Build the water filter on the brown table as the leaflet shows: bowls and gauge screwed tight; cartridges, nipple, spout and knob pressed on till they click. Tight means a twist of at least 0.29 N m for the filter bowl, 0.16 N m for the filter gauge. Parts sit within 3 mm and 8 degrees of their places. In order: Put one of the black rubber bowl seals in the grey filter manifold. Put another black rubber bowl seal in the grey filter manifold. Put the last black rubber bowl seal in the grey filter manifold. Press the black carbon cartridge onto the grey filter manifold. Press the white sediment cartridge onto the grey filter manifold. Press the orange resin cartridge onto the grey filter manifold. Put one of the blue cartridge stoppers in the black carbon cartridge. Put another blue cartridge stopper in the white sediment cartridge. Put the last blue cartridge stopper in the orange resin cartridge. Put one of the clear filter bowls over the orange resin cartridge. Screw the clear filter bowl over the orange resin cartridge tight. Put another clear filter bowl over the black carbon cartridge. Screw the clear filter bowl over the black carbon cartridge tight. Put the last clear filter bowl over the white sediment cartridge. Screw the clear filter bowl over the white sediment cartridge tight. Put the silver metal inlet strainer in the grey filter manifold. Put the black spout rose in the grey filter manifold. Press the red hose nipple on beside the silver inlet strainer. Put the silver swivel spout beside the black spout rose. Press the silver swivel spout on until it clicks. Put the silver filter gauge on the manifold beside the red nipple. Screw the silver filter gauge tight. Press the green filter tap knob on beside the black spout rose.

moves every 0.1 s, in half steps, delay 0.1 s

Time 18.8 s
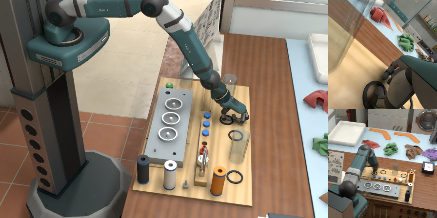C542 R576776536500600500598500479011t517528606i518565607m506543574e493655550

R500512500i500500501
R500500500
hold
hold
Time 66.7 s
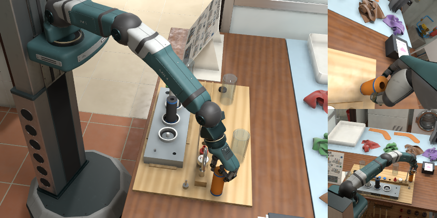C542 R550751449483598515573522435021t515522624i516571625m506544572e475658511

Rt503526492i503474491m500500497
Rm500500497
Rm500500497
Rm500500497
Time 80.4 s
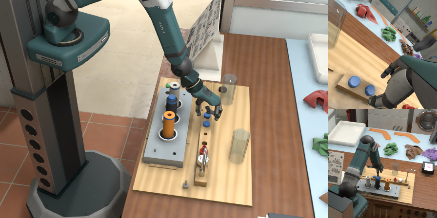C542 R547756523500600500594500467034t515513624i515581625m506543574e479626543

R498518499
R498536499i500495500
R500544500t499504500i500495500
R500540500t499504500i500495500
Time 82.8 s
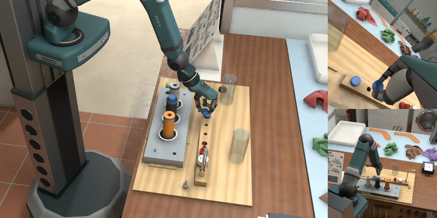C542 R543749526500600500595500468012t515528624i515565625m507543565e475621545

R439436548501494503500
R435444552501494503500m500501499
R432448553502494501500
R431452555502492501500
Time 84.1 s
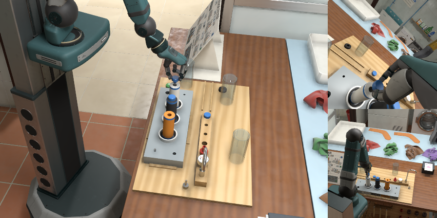C542 R515729547500600500597500478012t515528624i515565625m507544563e449597558

R502508501
R502510501
R500512500
R500512500
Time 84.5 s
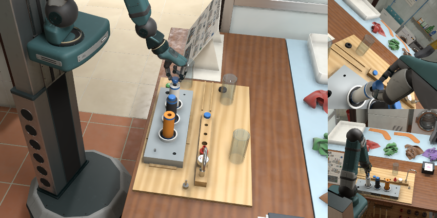C542 R515731547499600500597501478012t515528624i515565625m507544563e450598558

R500512500
R500512500
R498512499
R498510499
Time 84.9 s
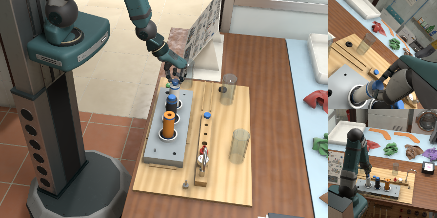C542 R515733547499600500597501478012t515528624i515565625m507544563e453599558

R500510500
R500510500
hold
hold
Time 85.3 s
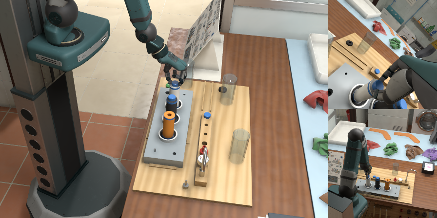C542 R515735547499600500597501478012t515528624i515565625m507544563e455601557

Rt501510498i502489497
R500500500t500504499i500496499
R500498500t500499500i500501500
R500494500t500497500i500503500
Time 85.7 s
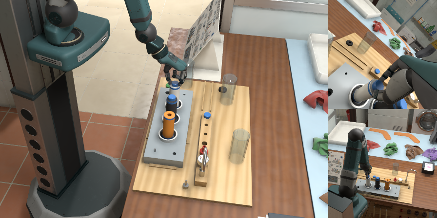C542 R515735547499600500597501478013t515527624i515565625m507544563e455601557

R505474499t500495500i500505500
R517456494t500485500i500515500m500499505
R550468483t500488500i500513500m500498507
R578494474500502500500t500492500i500508500m500499507
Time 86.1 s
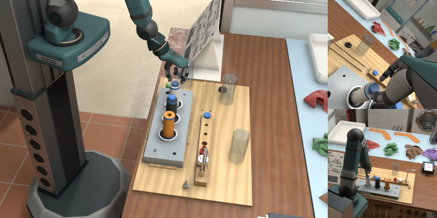C542 R517730547499600500597501478022t515521624i515572626m507544564e451598558

R594520467m499500506
R594534467500502500500m499501504
R583548470501502498500m500501503
R574562472499502497500
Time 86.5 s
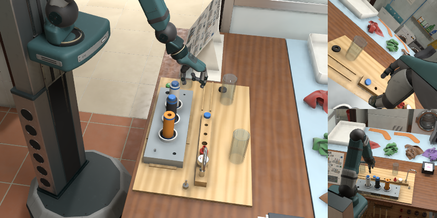C542 R535733541498600500597502476034t515513624i515580626m506543572e461605555

R560578477m500500501
R542586483
R521578492
R506562497
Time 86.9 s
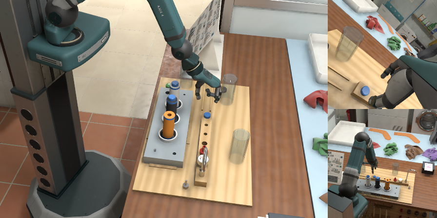C542 R548748536498600500597502476034t515513624i515580626m506544574e475619551

R500534500
R500512500
hold
R498500499
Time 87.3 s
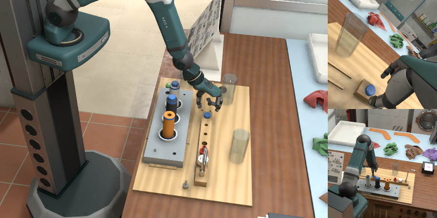C542 R549756536499600500597501476034t515513624i515580626m506543574e480625549

hold
hold
R500520500501502498500t500505500i500495500
R500538500
R500544500t500505500i500495500
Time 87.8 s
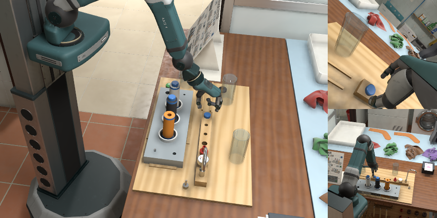C542 R548757536500600500597500475033t515514624i515579626m506543574e481626549

R498538499t500504500i500494500
R498522499t500504500i500494500
Rt500504500i500494500
Rt500504500i500494500
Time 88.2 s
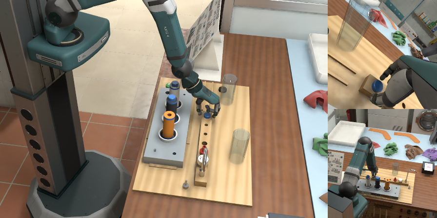C542 R548765536500600500597500475024t515519624i515572626m506543574e484632548

R500500500t500504500i500494500
Rt500504500i500494500
Rt500504500i500493500
Rt500505500i500498499
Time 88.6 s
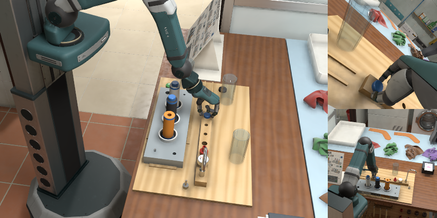C542 R548765536500600500597500475016t515524624i515566626m506543574e484632548

Rt500501500i500496499
Rt500505499i501491498m500500499
Rt501510497i502486496m500500497
Rt501513496i503484495
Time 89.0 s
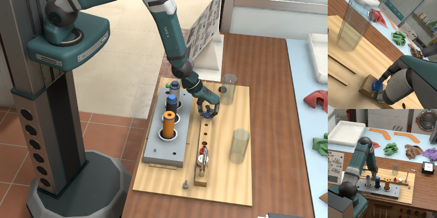C542 R549765536500600500597500475014t515525625i515565626m506544574e484632548

Rm500500497
R497498501t501512497m500500497
R497484501m500500497
R498464499m500500497
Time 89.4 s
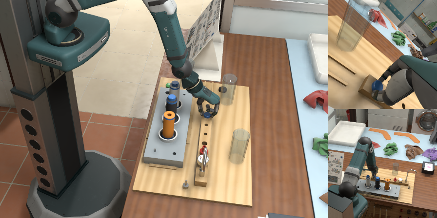C542 R549765535500600500597500475012t515526624i516564626m506544570e484631548

R491440495500502500500
R480422486500504500500m500500497
R464416470500508500500
R446420454500512500500t501513497m500500497
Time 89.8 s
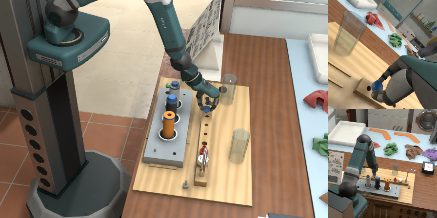C542 R546751534500600500596500473013t515526624i516563626m506544566e475619549

R429430442502516501500
R421440437501518503500
R418448434501520503500m500501498
R418452431500522500500
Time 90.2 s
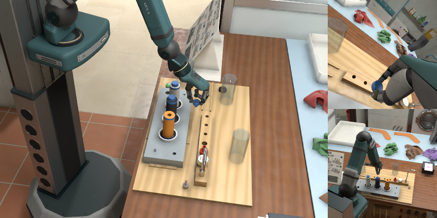C542 R533739524500600500593500463013t515526624i516563626m506544564e464610546

R417454428500522500500
R418460431499522502500
R429478440499520502500
R445498451499516502500
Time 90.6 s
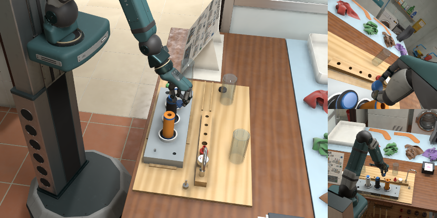C542 R517729511501600500586500449013t515526624i516563626m506545563e451601544

R469504470
hold
R496500495500502500500
hold
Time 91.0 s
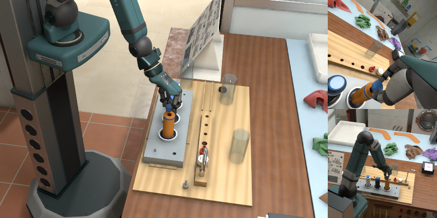C542 R509729505500600500582500443013t515526624i516563626m506545563e447600543

hold
hold
hold
R500502500t502513497i501486496
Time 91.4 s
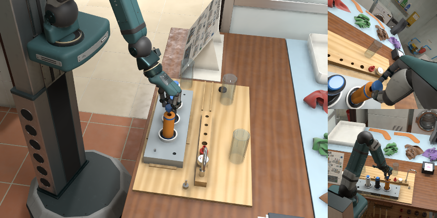C542 R509729504500600500582500442013t515526624i516563626m506545563e447600542

R501506498499498502500
R501508498
R500510500
R500512500
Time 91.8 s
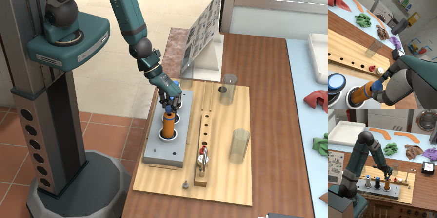C542 R509730504500600500582500443013t516526624i515563626m506545562e448600542

R500512500
R500512500
R500512500
R500512500
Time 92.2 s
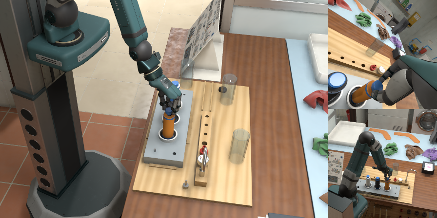C542 R509733504500600500582500443013t516526624i515563626m506545562e450602541

R500512500
R500510500
R500506500
hold
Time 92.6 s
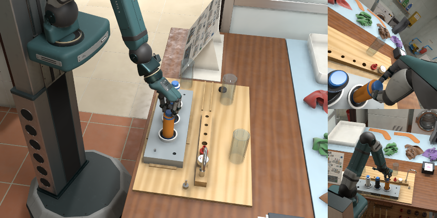C542 R509735504500600500582500443013t516526624i515563626m506545562e452603539

hold
Rt501509498i502490497
Rt500503499i500497499
R498498499t500499500i500501500
R500492500t500497500i500503500
R508472498t500495500i500506500m500500501
R522454494500498500500t500481500i500521499m500500502
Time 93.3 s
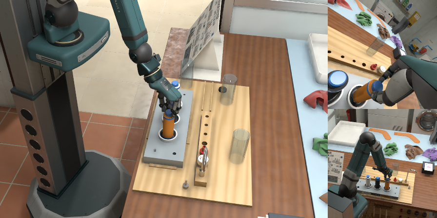C542 R510733504500600500582500443018t516523624i515567626m506545563e450602540

R553456485500496500500t500472500i500530499m500498507
R584476475500494500500t499480500i500524499m500498508
R603498470500494500500i500512500m500499507
R606510469500494500500m500501505
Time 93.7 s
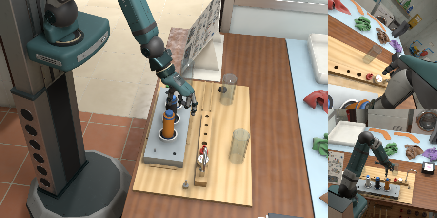C542 R522727500499600500584501446055t515499625i515595625m506543570e451602541

R605516471500494500500
R605518471498494499500
R605518471499494497500m500500501
R605518471499496497500
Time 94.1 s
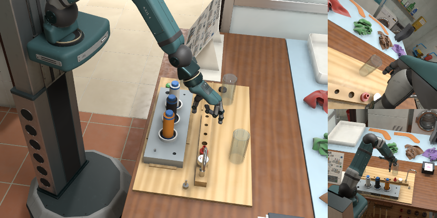C542 R544730494499600500587501450057t515498624i515596626m506544573e463613536

R603518470499496497500
R600518473498496499500
R584516475498496499500
R564512482
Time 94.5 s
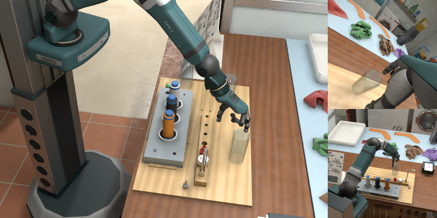C542 R565734488499600500588502453056t515498624i515596626m506544574e475627533

R537506489
R514502496499500497500
hold
hold
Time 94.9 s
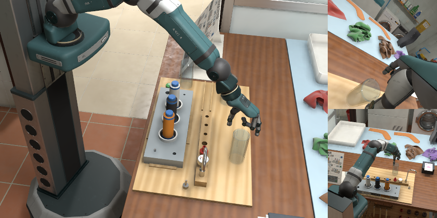C542 R572735486499600500588501453056t515498624i515596626m506544574e479635531

R499514502t500505500i500496500
R498528503
R497536505t500505500i500496500
R498534503t500505500i500497500
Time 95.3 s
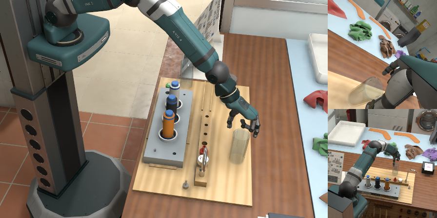C542 R571739486500600500588500453050t515502624i515592626m506544574e480636531

R499532502t500505500i500496500
R500526500t500505500
R500514500t500505500i500497500
Rt500504500i500496500
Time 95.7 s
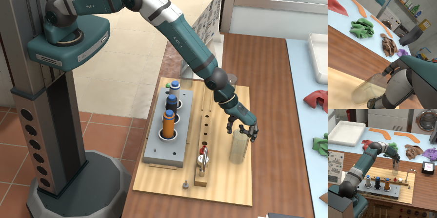C542 R571745487500600500588500453043t515508624i515588626m506544574e481639530

Rt500504500
Rt500504500i500496500
Ri500496500
Rt500503500i500496500
R500500500t500499500i500501500
Rt501505500i501495500m500500499
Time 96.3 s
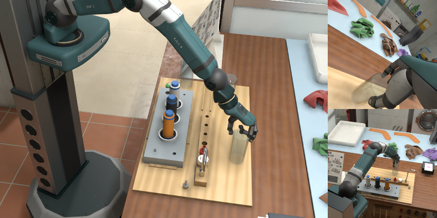C542 R571745487500600500588500453036t515512624i515584626m506544574e481640530

Rt501512499i501489499m500500497
Rt501515498i501484498
R500496500m500500497
R500474500t501517498i501483498m500500497
R496448500m500500497
R482420503m500500497
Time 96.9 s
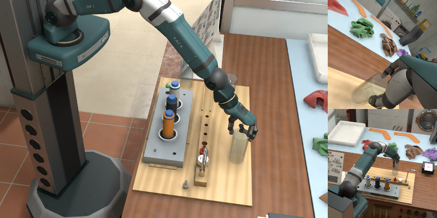C542 R571743487500600500588500453034t515514624i515581625m506544570e481639530

R464404509m500500497
R442406517500502500500
R422420522500504500500m500500497
R409436525502504501500
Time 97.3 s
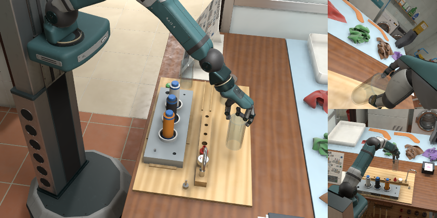C542 R564726489500600500588500453033t515514625i515581625m506544566e473624534

R400446527502504501500
R397452530502504501500m500501498
R395454529502506501500
R395454529501506503500
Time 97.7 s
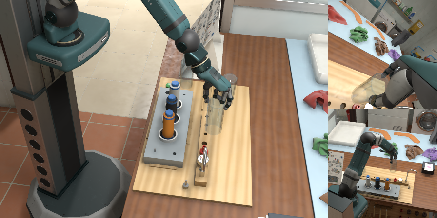C542 R542713495501600499586499449034t515514625i515581625m506544563e453603542

R395456529501506503500
R395458529501506503500
R398464528501506503500
R412482523501506503500
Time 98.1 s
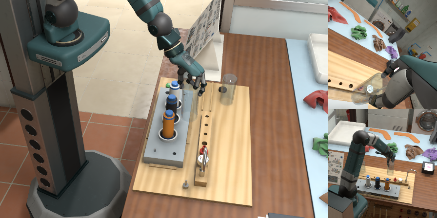C542 R523705501501600500584499446034t515514625i515581625m506545563e440595549

R434500517502506501500
R464506507
hold
R498500499
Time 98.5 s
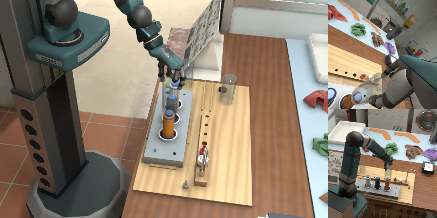C542 R509703505501600500582499443034t515514625i515581625m506545563e429591555

hold
R500500500
R499512502499498502500
R498526503
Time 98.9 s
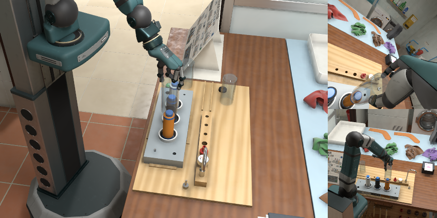C542 R509703505500600500582500443034t515514625i515581625m506545563e429591555

R498540503
R499550502
R499560502t500517497
R500562500
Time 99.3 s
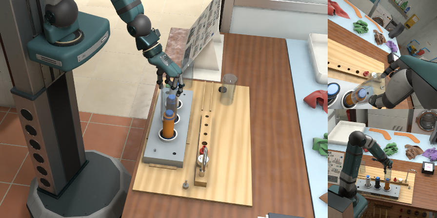C542 R508712505499600500583500444034t515514625i515581625m506545563e434593552

R500562500
R500562500
R499556502
R500550500
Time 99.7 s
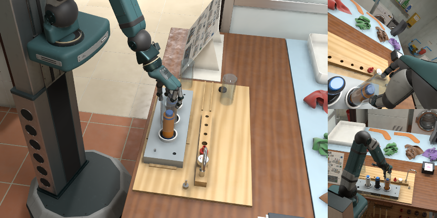C542 R508725505499600500583501444034t515514624i515581625m506545563e443597545

R500538500
R498526499
R497512501
hold
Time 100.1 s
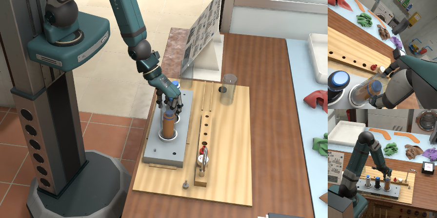C542 R509733505500600500583500444034t515515624i515582625m506545563e449601541

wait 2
Rt501509499i501491500m500500501
Rt500496500i500504500m500500502
Rt497495500i502504500m500500503
R500500500t490497500i509502500m500500503
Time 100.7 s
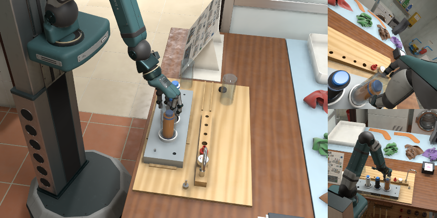C542 R508733505500600500583500444036t515514624i515585626m506545564e450602541

Rt482502500i517497500
Rt479508500i520493500m500500502
Rt485510499i515491500
Rt496512500i504489500m500500502
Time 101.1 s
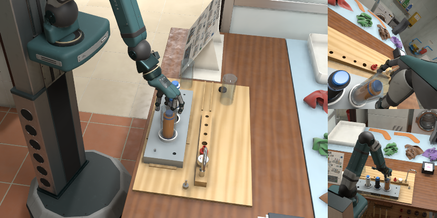C542 R508733505500600500583500444033t494515624i535582626m506545567e450602541

Rt507516501i495484498
Rt511518501i491482497
Rt514513501i491485497
Rt515513500i491486497
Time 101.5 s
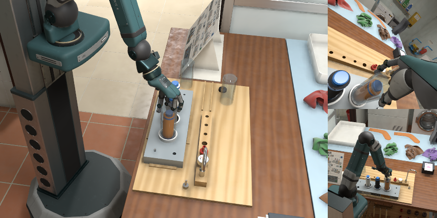C542 R508733505500600500583500444022t493523624i537575626m506545568e450602541

Rt516512500i490486497
Rt516512499i489486497m500500501
Rt516513498i488486497
Rt517515497i488486497
